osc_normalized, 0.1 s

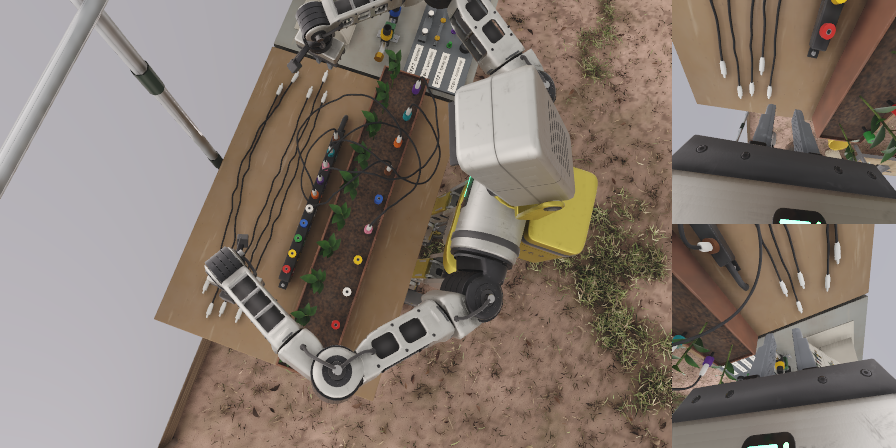R 525 -263 214, -2 -23 -97, 98 -18 2, 24. L 509 369 183, -3 20 -98, -100 4 3, 24. Base. Camera 290 321 1135, 7 -19 -98, -94 -33 0

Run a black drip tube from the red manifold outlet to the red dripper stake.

[0.016, 0.002, -0.151, -0.095, 0.035, 0.000, 0.56, 0.035, 0.073, -0.124, 0.114, -0.006, 0.013, 0.56, 0.000, 0.000, 0.000]
